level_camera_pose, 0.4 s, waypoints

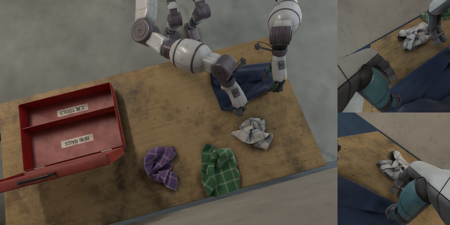R 283 1181 402, 7 100 2, 43 -2 -90, 35, tips 21 30 153, 30 85 154, 6 85 154. L 454 1179 508, -7 99 -8, -31 6 95, 35, tips 22 -30 153, 30 -85 155, 6 -86 154. Base. Camera 2020, -3 96 29, 100 4 0
R571795350507600502543498410035t500500500i500500500m500500500 L614795377493599492469506595035t500500500i500500500m500500500 B500500500

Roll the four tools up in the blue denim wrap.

R571795350508600501543498410035m500501500 Lm500499500
